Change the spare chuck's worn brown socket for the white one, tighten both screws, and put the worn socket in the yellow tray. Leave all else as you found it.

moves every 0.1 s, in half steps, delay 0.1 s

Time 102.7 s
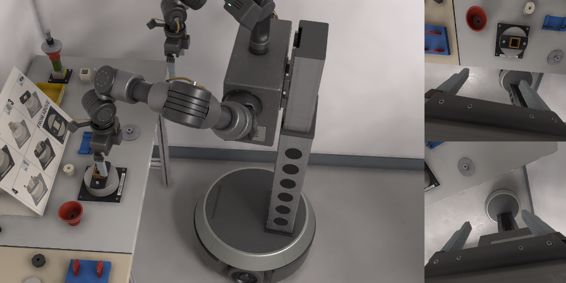C549 R469787586500600500520500598110e478720648 L424797493500600500520500598110e484717470

hold
R500498500 L500496500
R500490500e500490500 L500490500e500490500
R500478500e500478500 L500478500e500478500
R501466502e498466501 L501466502e499466498
R501456502e500458500 L501456502e500458500
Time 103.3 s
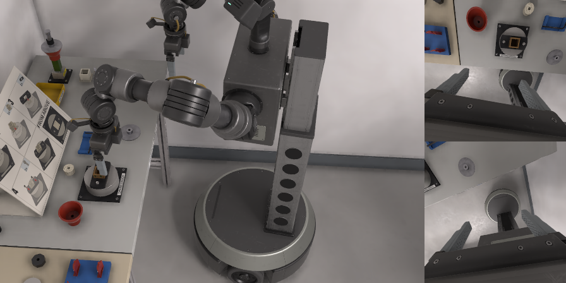C549 R469786586500600500520500598110e478718648 L424795493500600500520500598110e484715470

R501448502e504450499 L501448502e503452503
R500444500e507448499 L500444500e504448505
R500446500e504448499 L500446500e503450503
R500450500e502450499 L500450500e500452500
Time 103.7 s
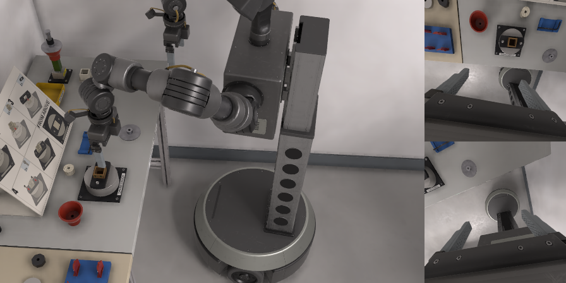C549 R469776586500600500520500598110e479709648 L425786493500600500520500598110e485706470

R500452500e500452500 L500452500e500452500
R500452500e500452500 L500452500e500452500
R500454500e497454500 L500452500e500452500
R501452502e498452501 L500452500e500452500
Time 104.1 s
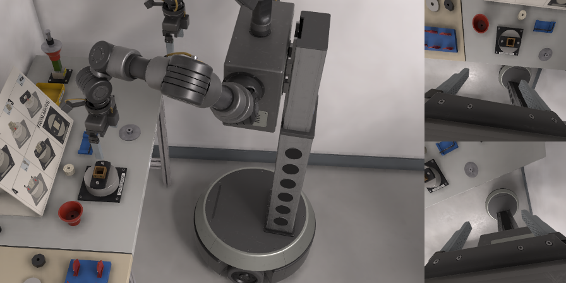C549 R469767586500600500520500598110e479700648 L424776493500600500520500598110e485697471

R501452502e500452500 L500452500e500452500
R500452500e500452500 L500452500e500452500
R500452500e500452500 L501452502e500452500
R500452500e500452500 L501450502e500452500
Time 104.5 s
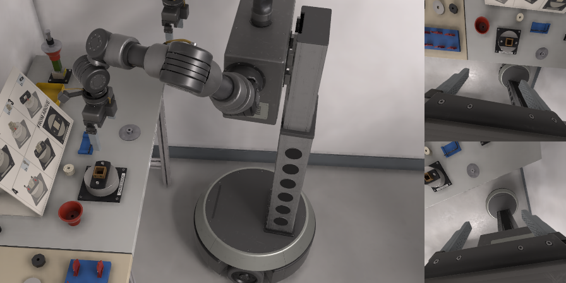C549 R469758586500600500520500598110e479691648 L424767493500600500520500598110e485688471

R500454500e500452500 L500454500e499454498
R500454500e497454500 L500454500e499454498
R500452500e500452500 L500452500e500452500
R500452500e500452500 L500452500e500452500
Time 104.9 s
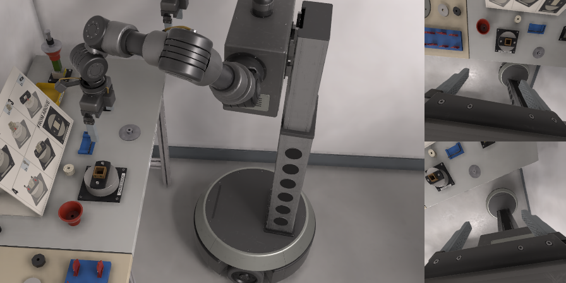C549 R469749586500600500520500598110e479682648 L425758493500600500520500598110e485679470

R501452502e500452500 L500452500e500452500
R501452502e498452501 L501452502e500452500
R501452502e500452500 L501452502e500452500
R500454500e500454500 L501454502e500454500
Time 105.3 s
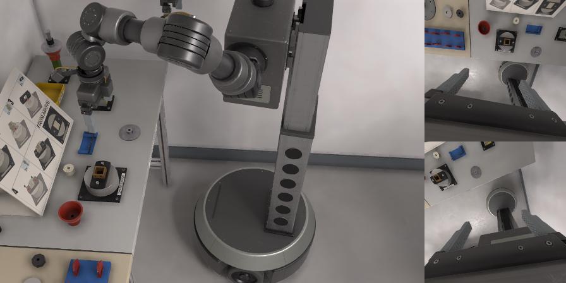C549 R469740586500600500520500598110e479673648 L424749493500600500520500598110e485670470

R500458500e497458500 L500458500e499456498
R500468500e493462501 L500468500e496460495
R500480500e493474501 L500480500e496474495
L500492500
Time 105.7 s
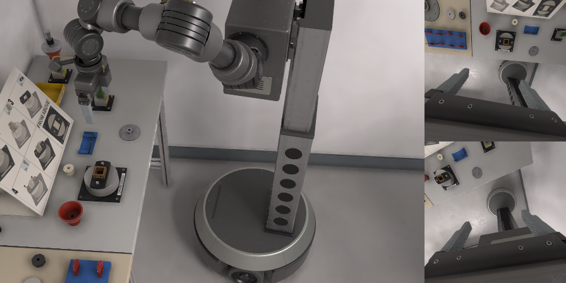C549 R469732586500600500520500598110e478665648 L425741493500600500520500598110e485661470

hold
hold
hold
hold
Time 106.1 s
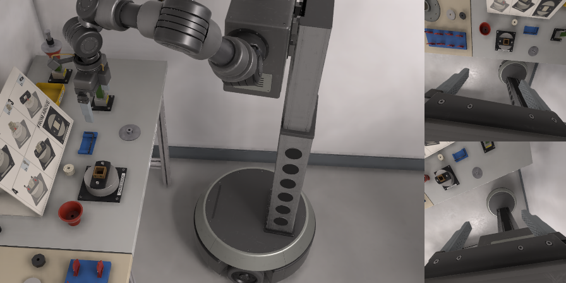C549 R469731586500600500520500598110e478663648 L424740493500600500520500598110e484660470

B500500503
B500500510
B499500519
R502498499 B499500529
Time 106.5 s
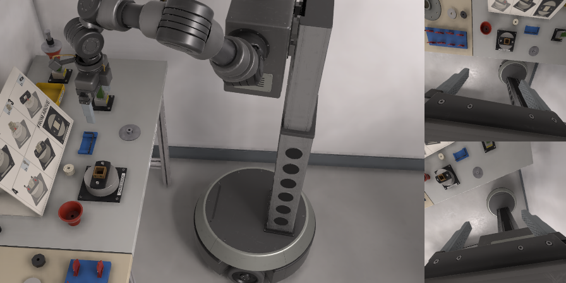C549 R469731585500600500518500598110e477663647 L426740491500600500518500598110e485660469

L505500496 B499500538
R503498497 B499500547
B498500554
R502500499 L502498499 B498500561
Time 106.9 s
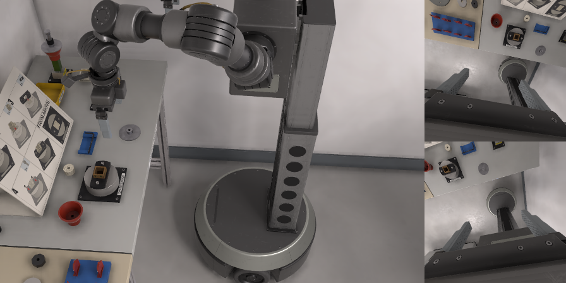C549 R470731576500600500507500600110e472663640 L438740478500600500507500600110e498660463

R502500499 L502498499 B498500568
B498500574
B498500579
B497500582
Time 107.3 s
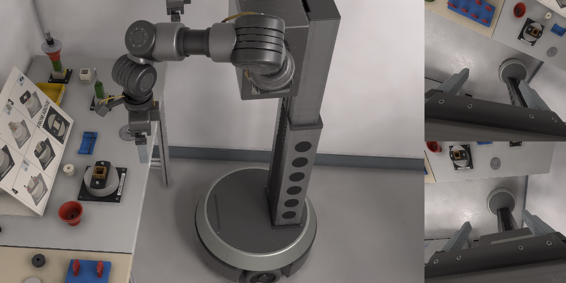C549 R473731560500600500487500599110e463663624 L461740458500600500487500599110e522660456

B497500585
B497500587
B498500587
L501500502 B497500587
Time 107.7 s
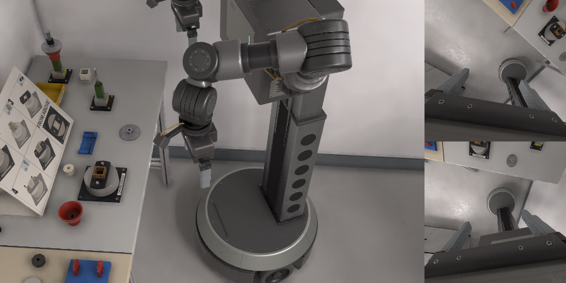C549 R482731543500600500464500593110e456663603 L495740440500600500464500593110e553660453

B497500586
B497500583
L501498502 B498500580
B498500575
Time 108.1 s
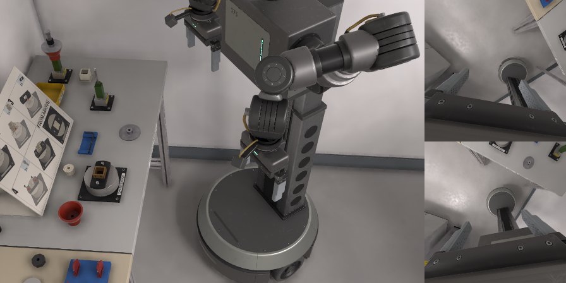C549 R494731528500600500442500582110e455663580 L532740431500600500442500582110e586660458

B498500569
B498500563
L497498503 B498500556
B498500549
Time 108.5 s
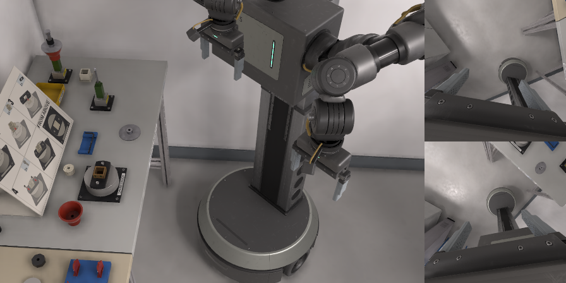C549 R506731518500600500428500569110e458663561 L561740431499600500428500569110e611660468

B499500540
L497500500 B499500531
B499500521
R496500501 L494500499 B499500512
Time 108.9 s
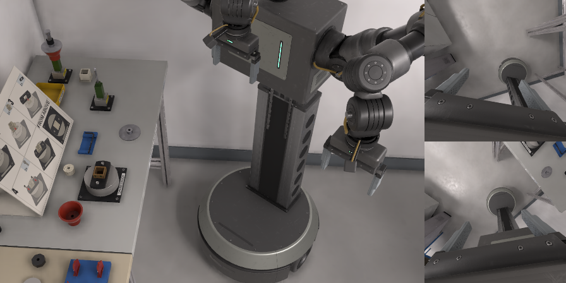C549 R514731514500600500421500561110e462663550 L578740433499600500421500561110e624660476

L496498501
hold
hold
hold
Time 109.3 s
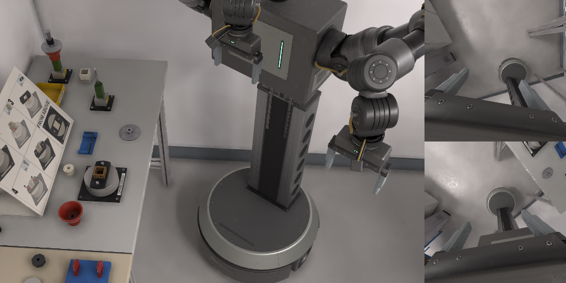C549 R515731514500600500420500560110e463663549 L580740434500600500420500560110e627660478

hold
R486512502500514500460e485502504
R469528503500532500460e469502513
R441552505500558500460e451502525
R421566506500576500460e441498536
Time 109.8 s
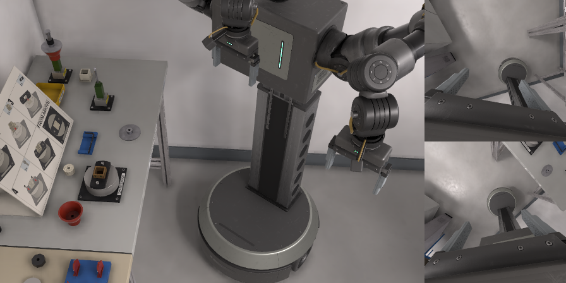C549 R513733514500600500425500567108e460664549 L580740434499600500420500560110e626660478

R407578507500588500460e430510532
R404580507499592498460e422532518
R404584507500594500460
R406582506500594500465
